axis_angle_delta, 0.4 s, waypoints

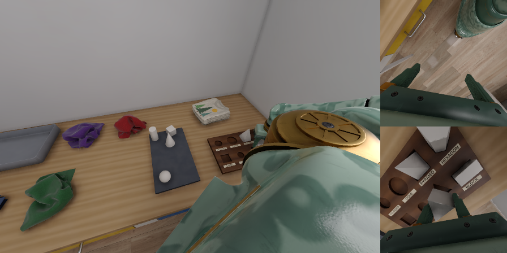R 109 -572 71, 0 0 -100, -90 -44 0, 43. L 296 379 194, -1 0 -100, -100 3 1, 110. Base. Head -49 46. Camera 117 -61 600, 46 -52 -72, -75 -66 0

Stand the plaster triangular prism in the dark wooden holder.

right position: 0.0 0.0 -0.9; rotation: 0.07 0.05 -1.00 0.5; gripper: 3.4
left position: 0.0 0.0 0.0
base: 0.0 0.0 0.0
